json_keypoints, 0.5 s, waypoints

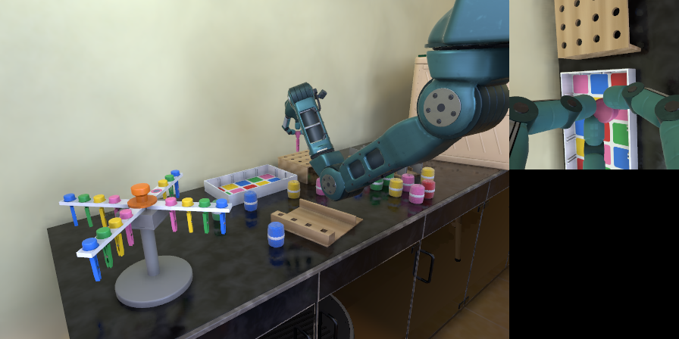R 636 -261 238, 42 -47 -77, -51 58 -63, 12, tips 0 -7 147, 16 9 151, -16 9 151. Base. Camera -79 630 475, 69 -65 -32, -69 -72 -4
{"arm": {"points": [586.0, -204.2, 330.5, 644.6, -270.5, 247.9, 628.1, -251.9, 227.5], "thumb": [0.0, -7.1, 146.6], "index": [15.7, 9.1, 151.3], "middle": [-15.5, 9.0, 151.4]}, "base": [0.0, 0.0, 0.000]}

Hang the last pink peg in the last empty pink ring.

{"arm": {"points": [568.7, -0.2, 367.3, 622.4, -63.8, 280.3, 612.4, -51.9, 267.7], "thumb": [0.0, -6.6, 145.9], "index": [1.4, 0.5, 143.0], "middle": [-1.3, 0.4, 143.1]}}
